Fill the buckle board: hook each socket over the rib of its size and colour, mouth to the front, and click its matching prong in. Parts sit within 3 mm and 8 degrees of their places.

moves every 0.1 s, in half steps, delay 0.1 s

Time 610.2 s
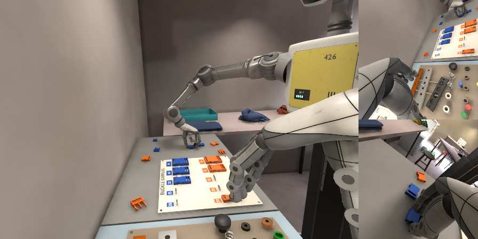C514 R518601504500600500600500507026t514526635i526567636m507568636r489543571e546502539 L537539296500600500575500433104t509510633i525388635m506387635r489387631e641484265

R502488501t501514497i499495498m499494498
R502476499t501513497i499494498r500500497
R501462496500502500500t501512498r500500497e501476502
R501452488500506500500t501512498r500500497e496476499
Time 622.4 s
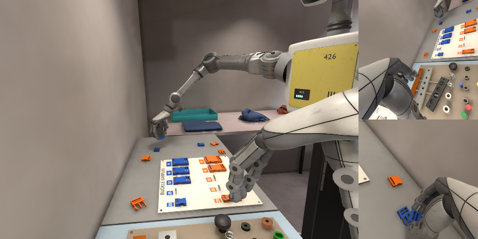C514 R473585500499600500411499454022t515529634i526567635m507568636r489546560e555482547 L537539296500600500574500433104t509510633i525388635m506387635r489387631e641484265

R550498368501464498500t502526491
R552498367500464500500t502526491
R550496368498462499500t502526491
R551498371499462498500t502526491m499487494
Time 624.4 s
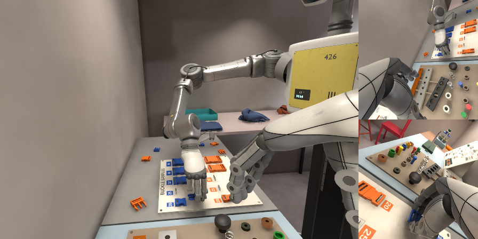C514 R516595381500600501507501400022t515529634i526567635m507567635r488547560e519502480 L537539295500600500574500433104t509510633i525388635m506387635r489387631e641484265

Rt501527491
Rt501527491m499488495
Rt501527491
Rt501527491
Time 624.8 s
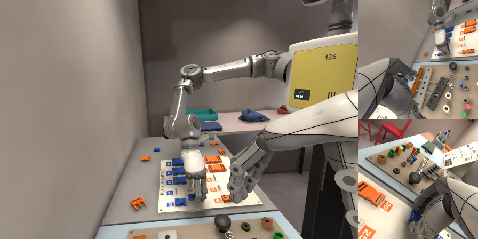C514 R516595380500600500507500400022t515529634i526567635m507567635r488547560e520503480 L537539295500600500575500433104t509510633i525388635m506387635r489387631e641484265

R503498505t501527491
R502500507t500527491
Rt500527491
R501498504t500527491
Rt500527491
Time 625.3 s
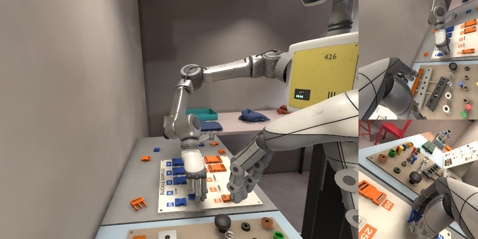C514 R516595381500600500507500400022t515529634i526567635m507567635r488547560e520503480 L537539295500600500574500433104t509510633i525388635m506387635r489387631e641484265

Rt500527491
R502500501t500527491
R502510501500502500500t500527491
R500516500t500527491
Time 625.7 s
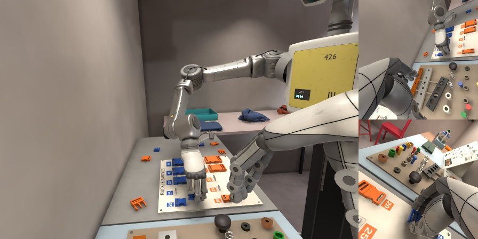C514 R516595381500600500507500400022t515529634i526567635m507567635r488547560e520503481 L537539295500600500574500433104t509510633i525388635m506387635r489387631e641484265

R498516501500502500500t500527491
R496512501t500527491
R493506502t500527491
R489502501t500527491
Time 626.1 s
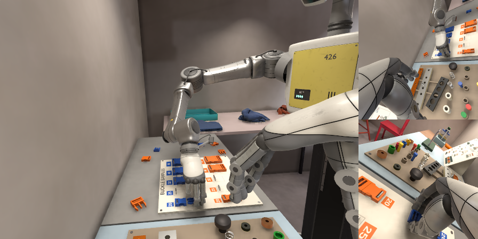C514 R515599381501600500506500400022t515529634i526567635m507567635r488547560e520505480 L537539295500600500574500433104t509510633i525388635m506387635r489387631e641484265

R483500502t500527491
R479498501t500527491
R479498501t500527491
R484498500t499527491
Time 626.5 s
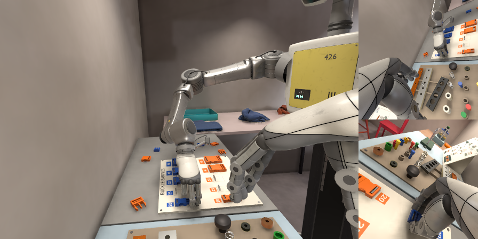C514 R511599381501600500506500400022t515529634i526567635m507567635r488547560e520508480 L537539295500600500574500433104t509510633i525388635m506387635r489387631e641484265

R492498500t499527491
Rt499527491
Rt499527491
Rt499527491
R499498502t500534487i497483494m499484493
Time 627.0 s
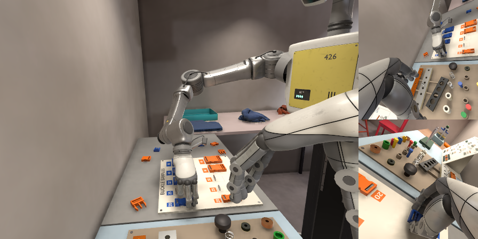C514 R509599380500600500506500400022t515529634i526567635m507567635r488547560e521509480 L537539295500600500574500433104t509510633i525388635m506387635r489387631e641484265

R491498502t503544480i496478491m499479490
R485500500t503545479i496477491m499479489
R483500502t503545479i496476490m498477489
R483500502t503545478m496478489
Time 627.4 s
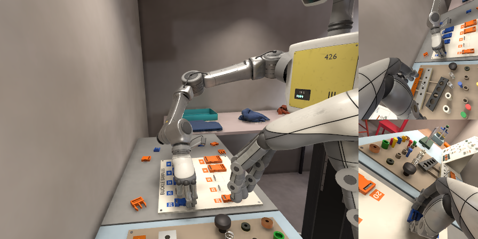C514 R508599380501600500506500400021t515529634i527566635m510567635r488547560e521510480 L538538296500600500575500433104t509510633i525388635m506387635r489387631e641484265

R484502500t503545478
R487500501t503546478
R495498503t506546478m499478489
R503498503t506546478
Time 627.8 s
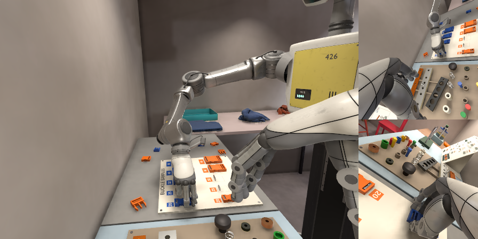C514 R508599380501600500505500400021t515529634i529566635m506567635r488547560e521511479 L538539295500600500575500433104t509510633i525388635m506387635r489387631e641484265

R510498503t506546478
R514498502t506546478i493478491
R514498502t507547478i493479491m495477488
Rt507547478
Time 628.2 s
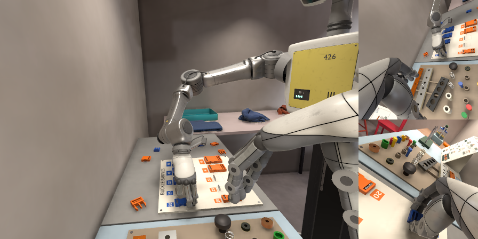C514 R508599380500600500505500400021t515529634i528566635m510567635r488547560e520509480 L537539295500600500574500433104t509510633i525388635m506387635r489387631e641484265

Rt507546478i495477491
Rt507546477i496477490m506479489
R505498503t504532489i498484495m506484493
R503498503t501508499i499496499m501496499
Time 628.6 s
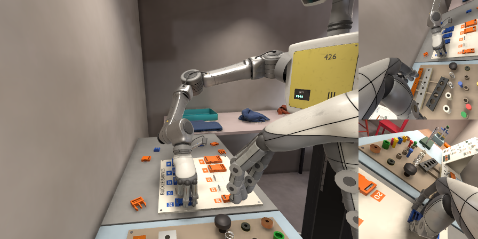C514 R509599380500600500506500400021t515529634i526566636m502567635r488547560e520509480 L537539295500600500575500433104t509510633i525388635m506387635r489387631e641484265

R501498502t500499500i499500500m497500500
Ri499501500
Rt500500499m499500499
Ri500501499m499500499
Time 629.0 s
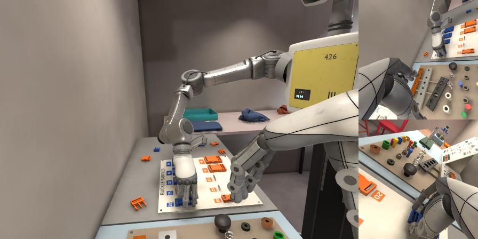C514 R509599380500600500506500400026t515526635i525568636m499568636r488547560e521509480 L538539295500600500575500433104t509510633i525388635m506387635r489387631e641484265

Rt500499499i500505499m500504499r500499502
R501494502t500497500i500509499m503509500r500498505
R502488501t499495500i500510500m505512500r501497507
R502484501t499493500i500510500m505512500r501498507
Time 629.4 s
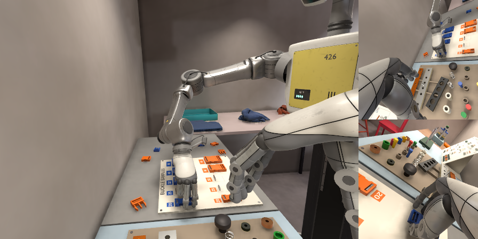C514 R509598380500600500506500400035t514524634i525575635m501575635r489545564e520509480 L537539295500600500574500433104t509510633i525388635m506387635r489387631e641484265

R501478504t499492500i500510500m504510500r500499505
R498470508t498491500i500510500m503510500r500500503
R494462515t499493500m502506500r500500502
R480460536
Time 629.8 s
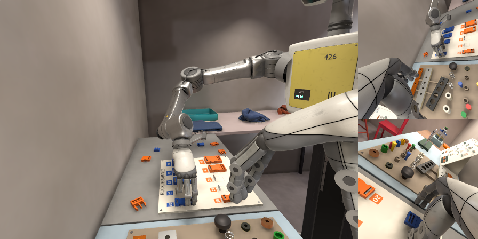C514 R508593381500600500506500400058t513514634i525588635m506589635r489544570e520505481 L537539295500600500574500433104t509510633i525388635m506387635r489387631e641484265

R465464563500502500500
R451476590500504500500
R441486604
R435494611501502498500
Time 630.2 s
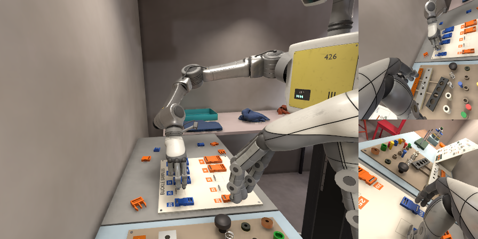C514 R500587396500600500504500400062t512512634i525590635m507591635r489544571e521502493 L537539295500600500574500433104t509510633i525388635m506387635r489387631e641484265

R435498611500504500500
R437500612500504500500
R435500611500504500500
R435498611
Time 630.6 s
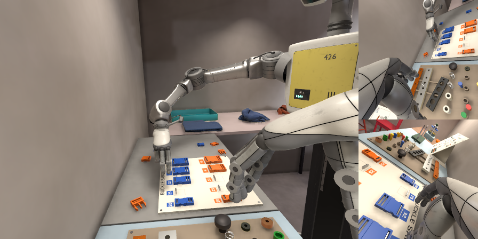C514 R486587420501600500502500400062t512512634i525590635m507591635r489544571e527505509 L537539296500600500575500433104t509510633i525388635m506387635r489387631e641484265

R435500611502504501500
R438502610
R435506611502504501500
R436514609
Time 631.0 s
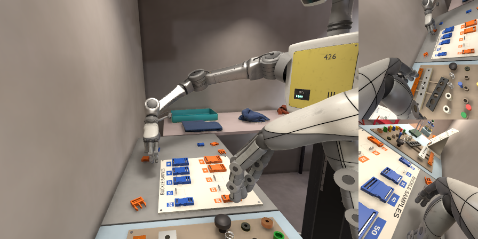C514 R472587444501600500499500400062t512512634i525590635m507591635r489544571e531507518 L537539296500600500575500433104t509510633i525388635m506387635r489387631e641484265

R439522606501504502500
R446526593
R457526576
R473522547502502501500
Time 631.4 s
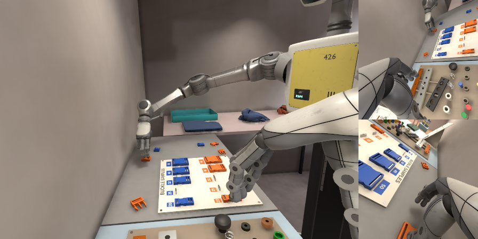C514 R459592465500600499497499400062t512512634i525590635m507591635r489544571e533513517 L537539296500600500575500433104t509510633i525388635m506387635r489387631e641484265

R488514522
R498506506
hold
hold
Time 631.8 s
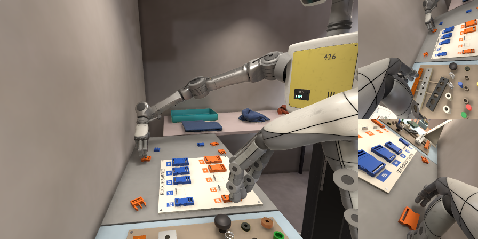C514 R456595470500600500497500400062t512512634i525590635m507591635r489544571e532518514 L537539296500600500574500433104t509510633i525388635m506387635r489387631e641484265

hold
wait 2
R502498499
R503496497
hold
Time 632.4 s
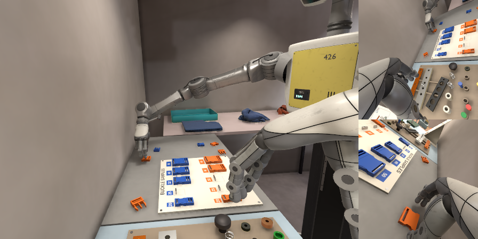C514 R456595470500600500496500400062t512512634i525590635m507591635r489544571e532517514 L537539296500600500574500433104t509510633i525388635m506387635r489387631e641484265

hold
R502510501t500503500i500499500m500499500
R504520501t501506500i500495500m500496500
R504524501t501506500m500495500
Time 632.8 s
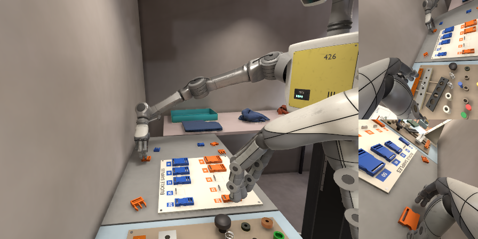C514 R456596470500600500496500400060t512513634i525589635m507590635r489544571e532518513 L537539296500600500574500433104t509510633i525388635m506387635r489387631e641484265

R502520499t501505500i500495500m500495500
R502514501t501504500i500495500m500495500
R504510501i500495500m500495500
Rt500503500i500496500m500495500
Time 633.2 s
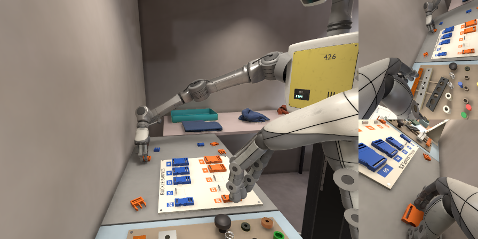C514 R456601470500600500497500400047t513520634i525582635m507583635r489544571e532521511 L537539296500600500574500433104t509510633i525388635m506387635r489387631e641484265

Rt501503500i500496500m500495500
Rt501503500i500496500m500495500
Rt501504500i500496500m500496500
Rt500500501i500496500m500495500
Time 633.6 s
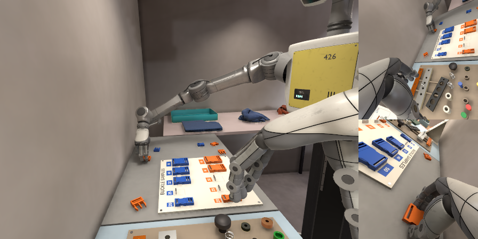C514 R456601470500600500496500400038t514522634i525577635m507577635r489544571e532522511 L537539296500600500574500433104t509510633i525388635m506387635r489387631e641484265

Rt500501500i500501500m500499500
Rt500506499i500499500m500499499r500500499
Rt501512497i500497499m500498498r500500497
R504488499498500501500t501512498i499495499m500495499
R504476499t501511498i499494499m500493499r500500497
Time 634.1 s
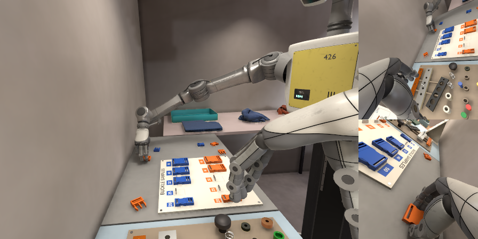C514 R456601470500600500496500400036t514524634i526576635m507577635r489544570e532522511 L537539296500600500574500433104t509510633i525388635m506387635r489387631e641484265

R504464499500498500500t500509499i499494499r500500497
R509454498500494500500t500509498r500500497
R522450489500478500500t500510498r500500497
R537454479500462500500t500511498m500495498r500501497
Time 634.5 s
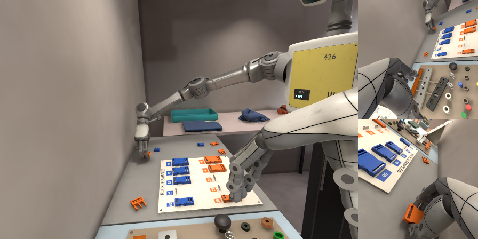C514 R457594469500600500498500400035t514524634i525575635m507575635r489544566e532517514 L537539296500600500574500433104t509510633i525388635m506387635r489387631e641484265

R552466466501444498500t500510498r500501497
R564478461501432498500t500510498
R569490458501426498500t500510498r500501498
R570496456501424498500t500510498
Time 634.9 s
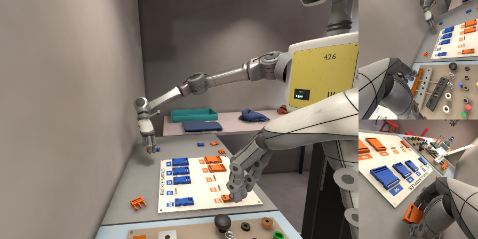C514 R466587463499600500536500407035t514524634i525575635m507575635r489545562e530512513 L537539296500600500575500433104t509510633i525388635m506387635r489387631e641484265

R570498456501424498500t500510498r500501499
R571498457499422498500t500510498r500501499
R572498455499422498500t500510498
R571498457501424498500t500510498
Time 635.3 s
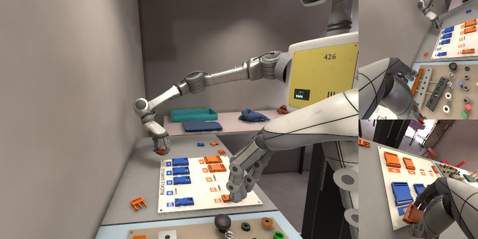C514 R481587454500600499580500440035t514524634i525575635m507575635r489546560e527509507 L537539296500600500574500433104t509510633i525388635m506387635r489387631e641484265

R571500457502424499500t500510498
R571500457501424498500t500510498
R570498456501422498500t500510498
R570498456501424498500t500510498
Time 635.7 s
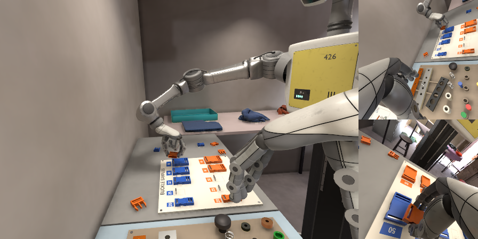C514 R495587444500600500600500492034t514524634i525575635m507575635r489546560e524507499 L537539296500600500574500433104t509510633i525388635m506387635r489387631e641484265

R571498457501424498500t500510498
R571498457500424500500t500510498
R571500459500424500500t500510498
R569498458501424498500t500510498i500496499e489484431
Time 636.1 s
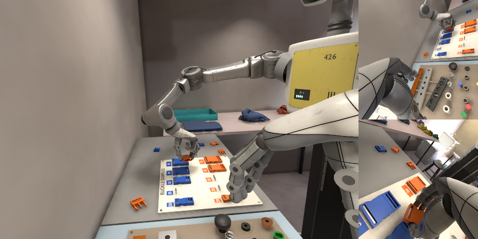C514 R510587435500600500588500547034t514524634i525575635m507575635r489546560e521503489 L537539295500600500574500433104t509510633i525388635m506387635r489387631e641484265

R569500458501424498500t500510498
R569504458500426500500t500510498
R569512458500426500500t500510498
R567520460500426500500t500510498
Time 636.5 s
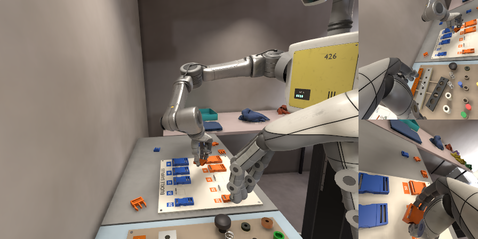C514 R525587425500600500549500587035t514525634i526575635m507575635r489546560e519500476 L537539295500600500574500433104t509510633i525388635m506387635r489387631e641484265

R561526465501434498500t500510498
R551528472500446500500t500510498
R534524482500464500500t500510498
R519516493500480500500t500510498
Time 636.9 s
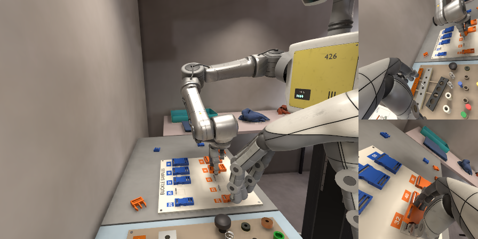C514 R537593417500600500501500600035t514525634i526575635m507575635r489546560e520502461 L537539295500600500574500433104t509510633i525388635m506387635r489387631e641484265

R509508498t500510498
R504502501t500510498
Rt500510498
Rt500510498
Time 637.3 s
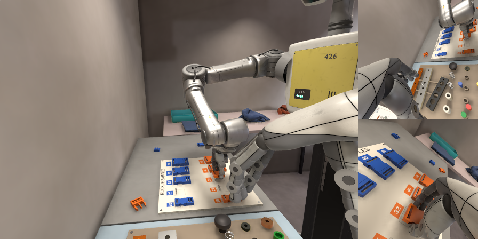C514 R539595416500600500492500600035t514525634i526575635m507575635r489546560e521503457 L537539296500600500574500433104t509510633i525388635m506387635r489387631e641484265

Rt500510498
Rt500510498
R501498504t500510498
R500500506t500510498
Rt500510498
Rt500510498
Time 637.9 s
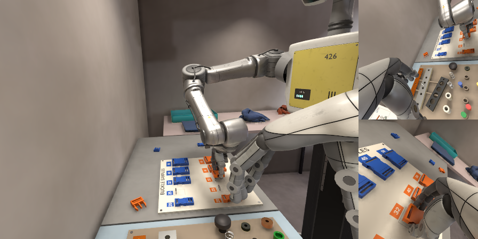C514 R539595416500600500493500600035t514525634i526575635m507575635r489546560e520503458 L537539295500600500575500433104t509510633i525388635m506387635r489387631e641484265

Rt500510498
Rt500510498
R502500501502500501500t499510498
R502504501508502502500t499510498
R502508501508502502500t499510498
R502510501t499510498
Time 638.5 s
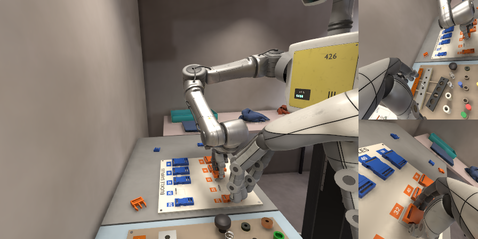C514 R539596416500600503493497600035t514525634i526575635m507575635r489546560e521504456 L537539295500600500575500433104t509510633i525388635m506387635r489387631e641484265

R501510502t499510498
R501512504t499510498
R501510504t499510498
Rt499510498
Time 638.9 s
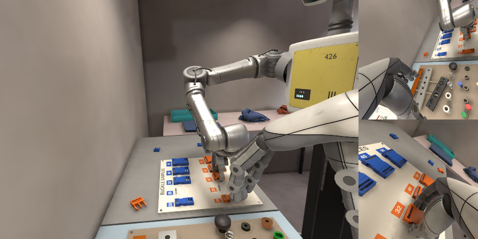C514 R540599416499600504494496600035t514525634i526575635m507575635r489546560e521506455 L537539295500600500574500433104t509510633i525388635m506387635r489387631e641484265

Rt499510498
Rt499510498
Rt499510498m499495498
R499500502t500505499i500498499m499497499
R499498502t500499500i500499500m501500500
Ri500501500m501500500
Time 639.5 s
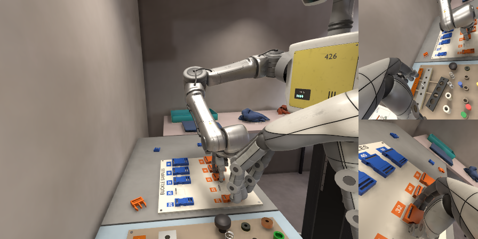C514 R540599416499600504494496600035t514525634i526575635m507576635r489546560e521506455 L537539295500600500574500433104t509510633i525388635m506387635r489387631e641484265

Rm500501500
Rt500499500i500501500
Ri500501500m500501500
R501496502t499495500i500505500m500505500r500500501
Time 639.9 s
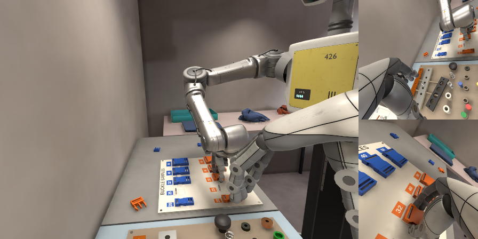C514 R539599416499600504494496600038t514523634i526577635m507577635r489546560e521506455 L537539295500600500574500433104t509510633i525388635m506387635r489387631e641484265

R501492502t498491500i500509500m500509500r500498505
R501488502t498489500i500511500m500511500r500497507
R501484502t499494500i500508500m500508500r500498507
R500478500500498500500r500499506
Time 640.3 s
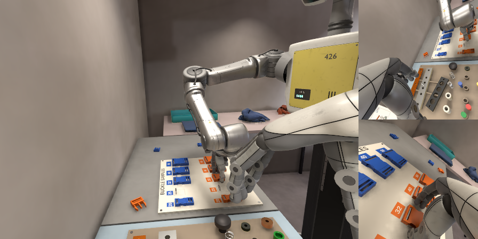C514 R539598416499600504494496600056t513514634i526586635m507586635r489544565e521505455 L537539295500600500574500433104t509510633i525388635m506387635r489387631e641484265

R498470499
R488466497500488500500
R470464490500474500500r500500501
R449470480500458500500
